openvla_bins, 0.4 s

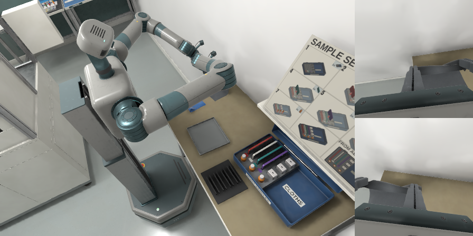R 295 -260 1393, 67 25 69, 40 67 -63, 2. L 227 -371 1499, 68 25 69, 40 66 -63, 2. Base. Camera 1078, -18 -62 -77

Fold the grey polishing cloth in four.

122 152 146 133 138 119 3 122 153 146 134 137 119 5 128 128 128
